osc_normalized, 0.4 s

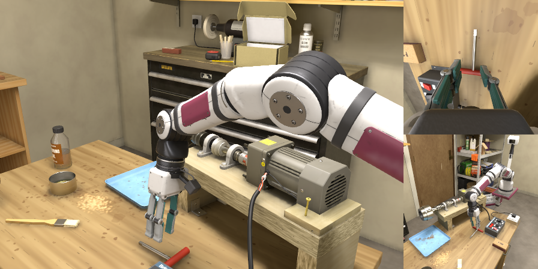R 314 -682 78, 21 0 -98, -98 -2 -21, 40. Camera 823 -145 599, -72 -59 -36, -64 77 0

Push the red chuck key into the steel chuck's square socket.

[-0.001, -0.001, -0.022, 0.007, 0.005, -0.024, 0.33]
